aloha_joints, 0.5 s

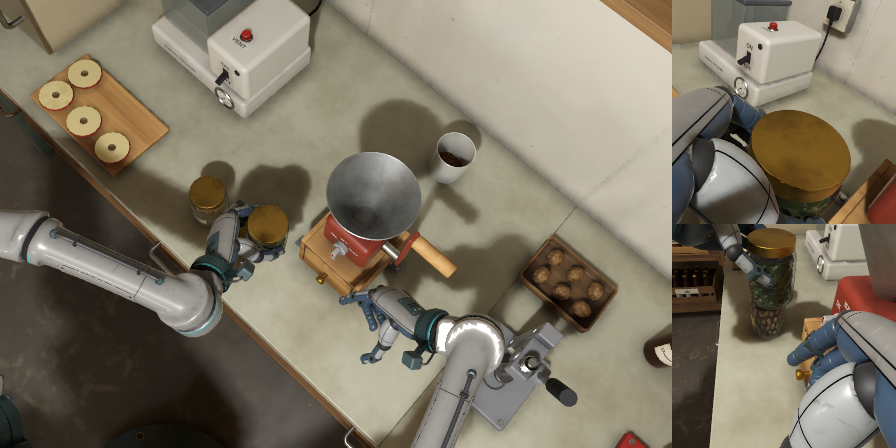R joints 109 13 60 41 21 -104 -5, 588 -11 181, -54 16 -83, 34 94 -4, 55, tips 15 -3 122, 15 97 120, 7 36 86, -9 32 78, -18 33 70. L joints 128 58 59 126 17 101 -51, 581 208 183, 72 -24 -65, -31 -95 0, 63, tips 18 -9 123, 21 -87 123, 4 -87 123, -12 -85 119, -27 -84 106. Torso joints 773. Camera 361 -75 1195, 29 20 -93, 75 -65 10
[2.231, 1.010, 1.038, 2.207, 0.289, 1.762, -0.895, 0.68, 0.018, -0.009, 0.123, 0.021, -0.087, 0.123, 0.004, -0.087, 0.123, -0.012, -0.085, 0.119, -0.027, -0.084, 0.106, 1.910, 0.230, 1.047, 0.712, 0.364, -1.818, -0.091, 0.59, 0.015, -0.003, 0.122, 0.015, 0.097, 0.120, 0.007, 0.036, 0.086, -0.009, 0.032, 0.078, -0.018, 0.033, 0.070, 0.773]

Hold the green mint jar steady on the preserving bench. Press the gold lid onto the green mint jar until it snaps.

[2.196, 1.206, 1.053, 2.004, 0.366, 1.476, -1.074, 0.51, 0.022, -0.053, 0.108, 0.021, -0.068, 0.123, 0.004, -0.070, 0.120, -0.013, -0.078, 0.119, -0.027, -0.084, 0.106, 1.911, 0.233, 1.047, 0.716, 0.362, -1.815, -0.093, 0.59, 0.015, -0.003, 0.122, 0.016, 0.097, 0.120, 0.007, 0.036, 0.086, -0.009, 0.032, 0.078, -0.018, 0.033, 0.071, 0.773]
